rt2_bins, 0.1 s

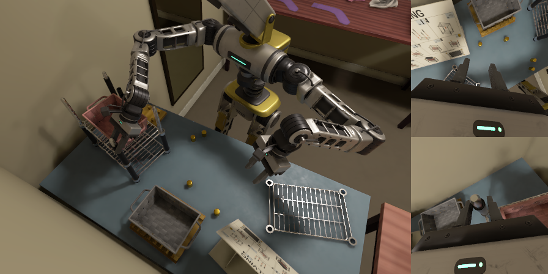R 670 -90 291, 70 -1 -71, -1 -100 0, 34. L 418 334 329, 38 -17 -91, -43 -91 -1, 44. Base. Camera 733 463 986, -38 -42 -82, -71 70 -2

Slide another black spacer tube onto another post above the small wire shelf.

0 123 128 132 128 128 128 177 128 128 128 128 128 128 152 128 128 128
